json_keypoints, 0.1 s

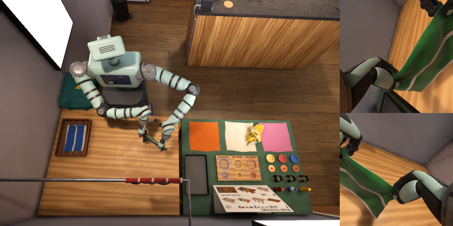R 407 193 177, 13 20 -97, 83 -56 0, 1, tips 14 36 102, 17 49 105, 3 49 104. L 496 329 175, 13 20 -97, -83 56 1, 1, tips 13 -36 102, 17 -50 105, 3 -50 104. Base. Camera 758 316 1495, -37 4 -93, 0 100 4
{"right": {"points": [390.8, 168.4, 293.4, 398.0, 198.5, 177.0, 415.2, 186.9, 176.9], "thumb": [14.2, 35.8, 102.2], "index": [17.3, 49.0, 104.5], "middle": [3.5, 49.2, 104.2]}, "left": {"points": [480.8, 304.8, 291.7, 487.7, 334.9, 175.3, 505.1, 323.1, 175.2], "thumb": [13.2, -36.1, 102.5], "index": [16.8, -49.7, 104.9], "middle": [3.3, -49.8, 104.4]}, "base": [0.0, 0.0, 0.000]}

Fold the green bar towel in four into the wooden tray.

{"right": {"points": [390.9, 168.2, 293.3, 398.4, 198.0, 176.9, 414.9, 186.8, 176.8], "thumb": [14.3, 44.8, 98.3], "index": [16.9, 40.9, 101.6], "middle": [3.7, 46.0, 103.0]}, "left": {"points": [481.1, 304.9, 291.6, 488.4, 334.7, 175.1, 505.0, 323.5, 175.0], "thumb": [14.6, -45.8, 98.7], "index": [16.9, -41.4, 102.0], "middle": [3.4, -46.6, 103.2]}, "base": [-3.6, 1.1, -0.030]}
